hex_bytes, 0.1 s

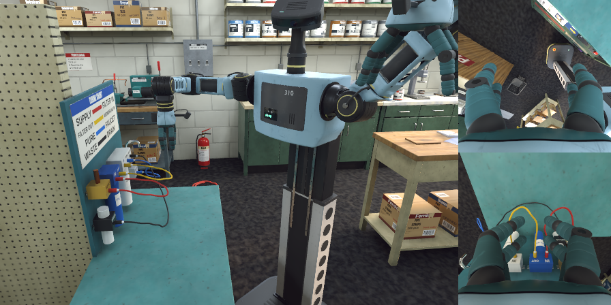R -233 369 1049, 0 100 1, 10 1 -100, 28, tips 18 -22 131, 19 22 131, -19 22 131, -19 -22 131. L 295 65 497, 0 100 0, -65 0 76, 112, tips 19 66 131, 19 -66 131, -19 -66 131, -19 66 131. Base. Camera 724, 0 36 93, 100 0 0

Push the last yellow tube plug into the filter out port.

done
